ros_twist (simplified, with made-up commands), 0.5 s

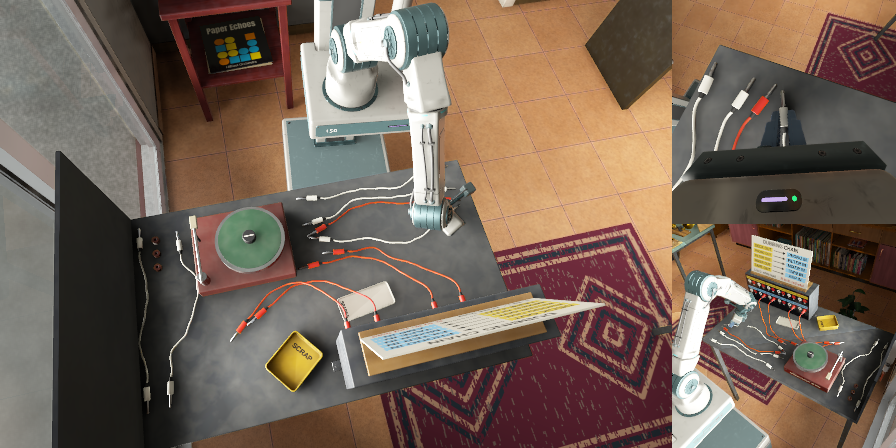R 480 204 15, -31 50 -81, 85 52 0, 10. Camera 882 -194 1020, -37 9 -93, 12 99 5

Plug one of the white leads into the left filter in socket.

twist: {linear: {x: 0.011, y: 0.001, z: 0.044}, angular: {x: -0.01, y: 0.01, z: -0.24}}
gripper: {position: 0.000}
